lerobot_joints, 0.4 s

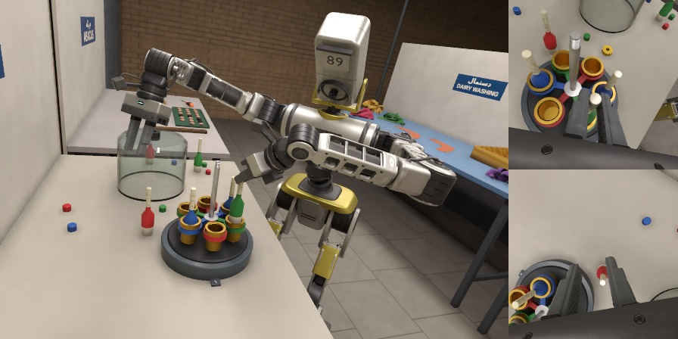R joints 122 54 -109 83 -82 82 28, 547 -338 278, 34 0 -94, -1 -100 0, 30. L joints 94 19 -83 86 -57 63 -43, 425 -98 242, -19 -68 -70, -96 27 0, 12. Torso joints 330. Base. Camera 1072 220 571, -84 -38 -39, -46 87 16
{"right_j1.pos": 122.3, "right_j2.pos": 53.5, "right_j3.pos": -109.4, "right_j4.pos": 82.6, "right_j5.pos": -81.6, "right_j6.pos": 81.8, "right_j7.pos": 27.8, "right_grip.pos": 27, "left_j1.pos": 94.0, "left_j2.pos": 18.8, "left_j3.pos": -83.3, "left_j4.pos": 85.8, "left_j5.pos": -57.3, "left_j6.pos": 63.3, "left_j7.pos": -43.4, "left_grip.pos": 11, "t1.pos": 330.4, "forward.pos": 0.0, "left.pos": 0.0, "turn_left.pos": 0.0}

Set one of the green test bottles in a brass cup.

{"right_j1.pos": 122.3, "right_j2.pos": 53.5, "right_j3.pos": -109.4, "right_j4.pos": 82.7, "right_j5.pos": -81.6, "right_j6.pos": 81.8, "right_j7.pos": 27.8, "right_grip.pos": 27, "left_j1.pos": 90.2, "left_j2.pos": 19.4, "left_j3.pos": -85.1, "left_j4.pos": 86.9, "left_j5.pos": -59.8, "left_j6.pos": 60.4, "left_j7.pos": -45.1, "left_grip.pos": 0, "t1.pos": 330.5, "forward.pos": 0.0, "left.pos": 0.0, "turn_left.pos": 0.0}
